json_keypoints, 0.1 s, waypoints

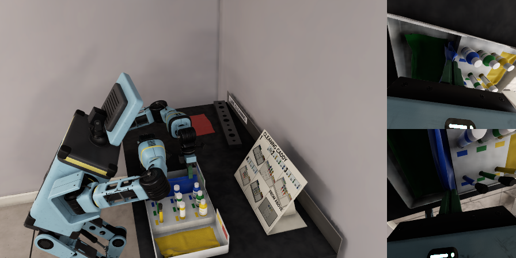R 352 -52 119, 4 -19 -98, 19 -96 19, 3. L 530 -19 120, 4 -19 -98, 18 -96 20, 2. Base. Camera 469 -1368 1216, 5 85 -53, 100 -7 -2
{"right": {"points": [347.3, -28.9, 237.2, 349.7, -40.9, 117.3, 354.0, -62.7, 121.7]}, "left": {"points": [525.7, 4.3, 237.3, 532.1, -29.6, 121.8, 528.1, -8.1, 117.5]}, "base": [0.0, 0.0, 0.000]}

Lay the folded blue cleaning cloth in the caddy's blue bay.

{"right": {"points": [339.7, -0.1, 217.5, 341.8, -9.9, 97.4, 346.3, -32.4, 101.6]}, "left": {"points": [517.9, 34.0, 217.5, 524.4, 0.7, 101.8, 520.1, 22.9, 97.5]}, "base": [0.0, -0.2, 0.000]}
